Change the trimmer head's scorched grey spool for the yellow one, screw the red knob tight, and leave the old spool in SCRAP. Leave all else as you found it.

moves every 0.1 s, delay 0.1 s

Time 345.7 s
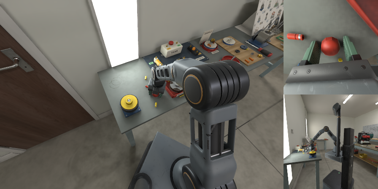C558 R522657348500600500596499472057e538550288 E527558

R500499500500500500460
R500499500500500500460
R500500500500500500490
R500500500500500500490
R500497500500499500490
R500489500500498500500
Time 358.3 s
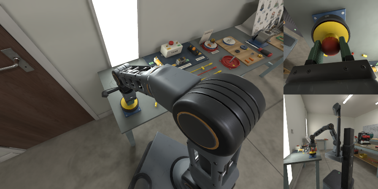C558 R483634325501600500473500596041e528541269 E527558

R502500501500555501500
R502500500500555500500
R502500500500550500500
R502500500500531500500
R502500500500511500500
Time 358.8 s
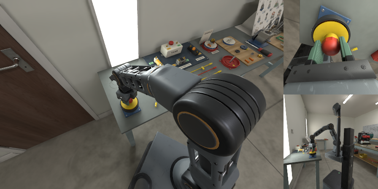C558 R483634325500600500558500582041e528541269 E527558

hold
hold
R501500500500500500500
hold
hold
hold
R500500500500500500500
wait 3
R500500500500500500511
hold
hold
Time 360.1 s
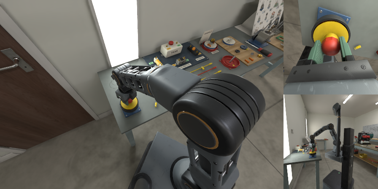C558 R482634325500600500560500580041e528541269 E527558

hold
hold
hold
hold
R501500500500484500500
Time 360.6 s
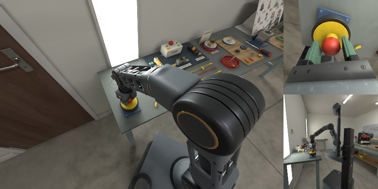C558 R482635325500600500560500580052e528541269 E527558

R502500500500461500500
R501500500501449500500
R500500500501446500500
R500499500500446500500
R500499500500446500500
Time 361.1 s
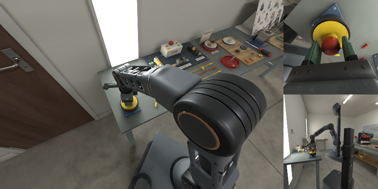C558 R483634325500600500474500597052e528541268 E527558

R500500500500446500500
R500500500500446500500
R500500500500445500500
R501500500500445500500
R501500500500446500500
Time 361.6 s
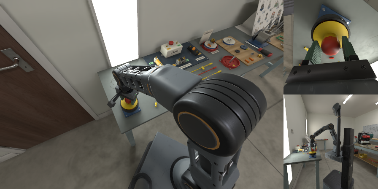C558 R483634325500600500403500525052e528541268 E527558

R500500500501446500500
R500500500501446500500
R500500500500446500500
R500500500500445500500
R500500500500445500500
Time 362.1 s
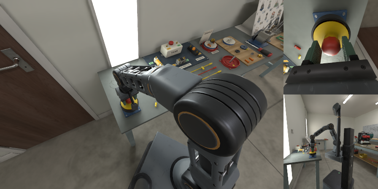C558 R483635325500600500430500429052e528541268 E527558

R500500500500446500500
R500500500501446500500
R500500500501446500500
R500500500500446500500
R500500500500445500500
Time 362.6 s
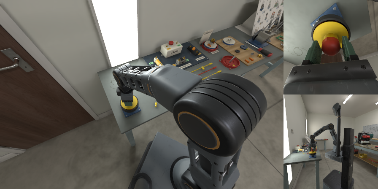C558 R483635325500600500526500403052e528541269 E527558

R501500500501445500500
R501499500501447500500
R500499500500449500460
R500500500500462500460
R500500500500481500460
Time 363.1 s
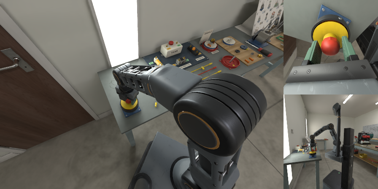C558 R483634325500600500593500464051e528541269 E527558

R500500500500494500460
R500500500500499500460
R501500499500500500490
R501500499500500500490
R501500499500500500490
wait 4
R501500499500523500500
R501500499500547500500
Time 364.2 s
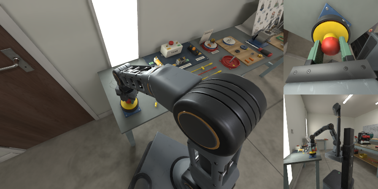C558 R483634325500600500594500465041e528541268 E527558

R501500500499555500500
R500500500499555500500
R500500500500555500500
R500500500499555500500
R500500500499554500500
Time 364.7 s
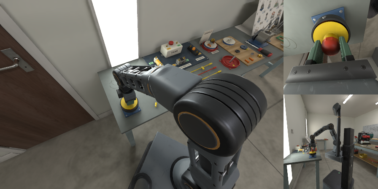C558 R483634325500600500517500401041e528541268 E527558

R500500500499554500500
R500500500499555500500
R500500500499555501500
R500500501499554501500
R500500501499554501500
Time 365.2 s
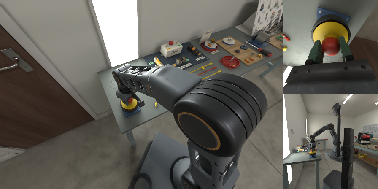C558 R483635325500600501423501436041e528541268 E527558

R500500501499555501500
R500500501499555501500
R501500501500554501500
R501500501500554501500
R501500501500555501500
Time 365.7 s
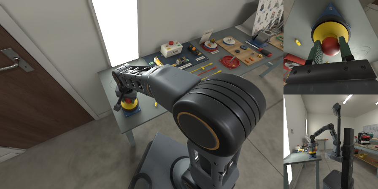C558 R483635325501600500406501534041e528541268 E527558

R501500501500555501500
R501500501500554501500
R501500501500554501500
R501500501500555501500
R502500500500555501500
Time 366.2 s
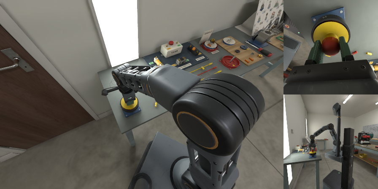C558 R482635325501600500483500598041e528542269 E527558

R502500500500554501500
R502500500500550500500
R502500500500531500500
R502500500500511500500
hold
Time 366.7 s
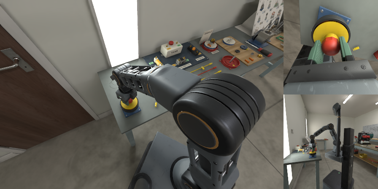C558 R483635325500600500559500581041e528541269 E527558

hold
R501500500500500500500
hold
hold
hold
R500500500500500500500
hold
hold
hold
R500500500500500500511
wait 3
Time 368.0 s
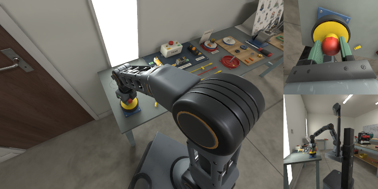C558 R482635325500600500560500580041e528542269 E527558

hold
hold
hold
R501500500500484500500
R502500500500462500500
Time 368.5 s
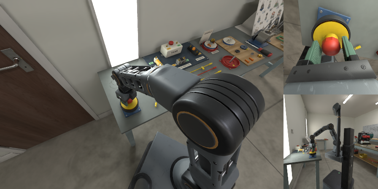C558 R482635325500600500551500586052e528542269 E527558

R501500500501449500500
R500500500501446500500
R500500500500446500500
R500500500500446500500
R500500500500446500500
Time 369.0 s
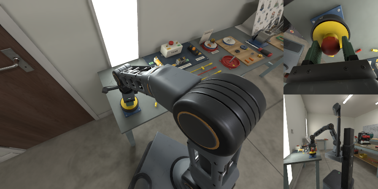C558 R483635325500600500455500589052e528541268 E527558

R500500500500445500500
R501500500500445500500
R501500500500446500500
R500499500501446500500
R500500500501446500500
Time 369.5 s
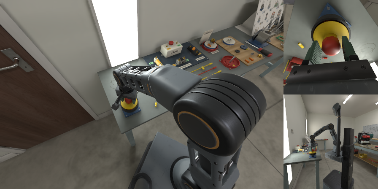C558 R483635325500600500400500505052e528541268 E527558

R500500500500446500500
R500500500500445500500
R500500500500445500500
R500500500500446500500
R500500500501446500500
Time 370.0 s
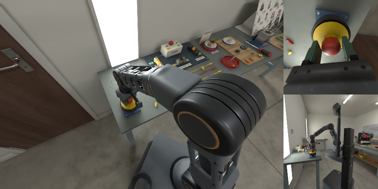C558 R483635325500600500446499416052e528541269 E527558

R500500500501446500500
R500499500500446500500
R500500500500445500500
R501500500501445500500
R501500500501446500500
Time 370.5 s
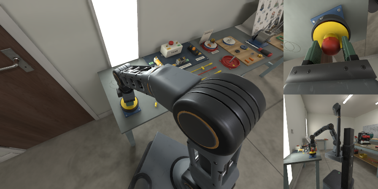C558 R483635325500600500546500411052e528541269 E527558

R500500500500447500500
R500500500500448500460
R500500500500462500460
R500500500500482500460
R500500500500494500460
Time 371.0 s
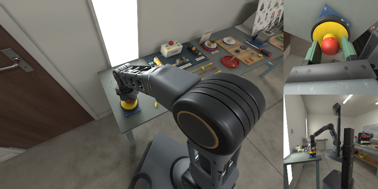C558 R483635325500600499595500468042e528542269 E527558

R500500500500498500460
R501500499500500500490
R501500499500501500490
R501500499500500500490
hold
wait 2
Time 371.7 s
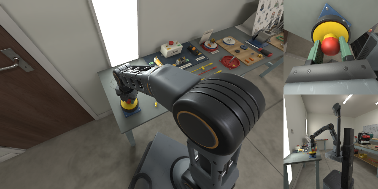C558 R483635325500600499595500469041e528542269 E527558

R501500499500524500500
R501500499500547500500
R500500499500554500500
R500500500500555500500
R500500500500555500500
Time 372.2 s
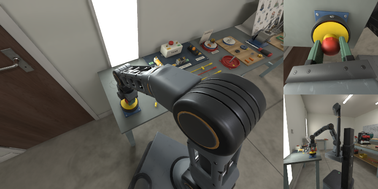C558 R483635325500600500547500412041e528541269 E527558

R500500500499555500500
R500500500499555500500
R500500500499554500500
R500500500499554500500
R500500501499555500500
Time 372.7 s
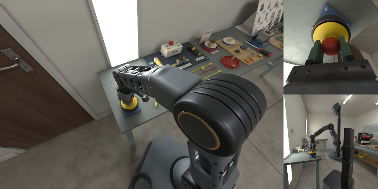C558 R483635325500600501447501415041e528541268 E527558

R500500501499555501500
R500500501499554501500
R500500501499554501500
R500500501499555501500
R500500501499555501500
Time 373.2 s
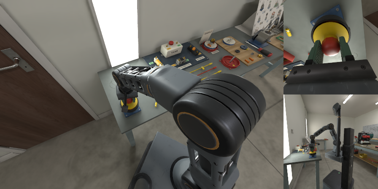C558 R483635325501600501400501504041e528541269 E527558

R501500501500554501500
R501500501500554501500
R501500501500555501500
R501500501500555501500
R501500501500554501500
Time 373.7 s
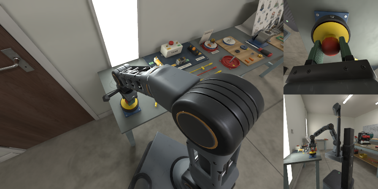C558 R483635325501600500453501588041e528542269 E527558

R502500501500554501500
R502500501500555501500
R502500500500555501500
R502500500500551500500
R502500500500531500500
